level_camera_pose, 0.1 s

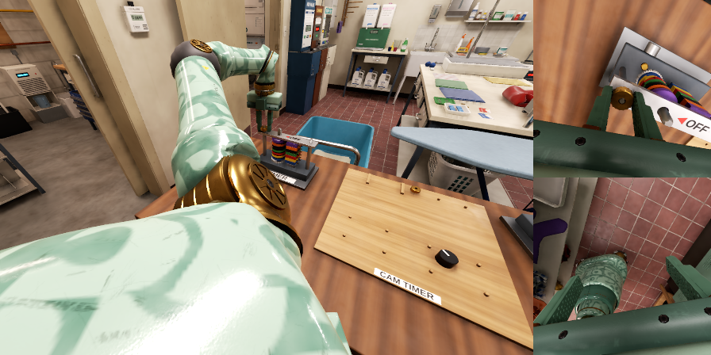R 389 300 -323, 0 100 0, 12 0 -99, 110. L -8 311 689, -1 100 -1, 95 0 -31, 27. Base. Head 83 38. Camera 475, 0 62 78, 100 0 0
R597575169500600500512500401110 L498578422499600499595500469027 B500500500 E500500

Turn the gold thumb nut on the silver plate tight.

L498578422500600498569499428000
